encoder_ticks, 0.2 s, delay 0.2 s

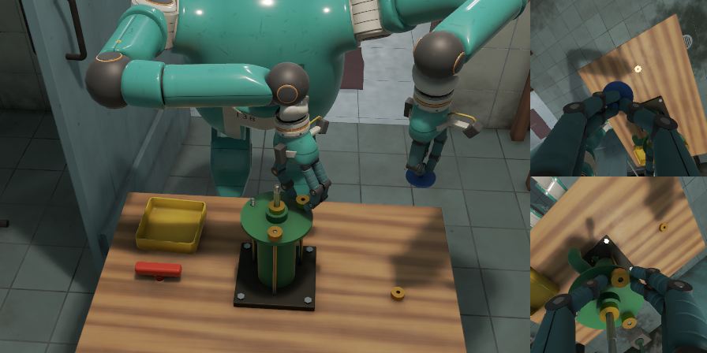R joints 125 38 -74 97 -85 85 -139, 478 58 207, 11 12 -99, 68 71 17, 32, tips 0 -24 145, 12 25 147, -12 24 146. L joints 152 74 -112 93 -59 94 6, 505 263 301, -8 7 -99, 81 -58 -11, 0, tips 0 8 145, 12 -7 146, -12 -7 146. Torso joints 373. Base. Camera 1347 -26 1049, -74 1 -67, 3 100 -1
3467,2485,1203,3154,1085,3012,461,32,0,-24,145,12,25,147,-12,24,146,3783,2894,772,3105,1377,3116,2114,0,0,8,145,12,-7,146,-12,-7,146,373,0,0,2048

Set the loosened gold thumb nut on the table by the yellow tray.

3499,2453,1166,3146,1070,3035,872,32,0,-25,145,12,24,147,-12,25,147,3779,2893,770,3106,1377,3112,2114,0,0,4,143,12,-2,144,-12,-3,144,375,0,0,2048
